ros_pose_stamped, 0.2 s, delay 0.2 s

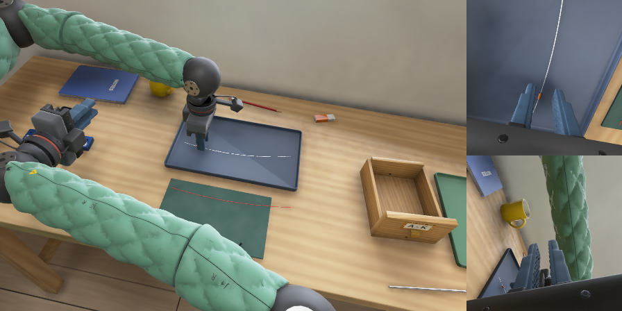R 480 371 202, 70 71 -11, 8 8 99, 14. L 717 324 34, 0 0 -100, -63 -78 0, 24. Camera 498 -210 678, 33 55 -77, 89 -46 5
right_pose: {position: {x: 0.4799, y: 0.3715, z: 0.2020}, orientation: {x: 0.283, y: 0.688, z: 0.618, w: 0.254}}
right_gripper: {position: 0.0137}
left_pose: {position: {x: 0.7174, y: 0.3245, z: 0.0344}, orientation: {x: 0.943, y: -0.334, z: -0.001, w: 0.001}}
left_gripper: {position: 0.0240}

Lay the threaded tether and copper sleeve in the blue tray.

right_pose: {position: {x: 0.4793, y: 0.3710, z: 0.2024}, orientation: {x: 0.283, y: 0.688, z: 0.618, w: 0.254}}
left_pose: {position: {x: 0.7123, y: 0.3284, z: 0.0996}, orientation: {x: 0.942, y: -0.334, z: -0.001, w: 0.001}}
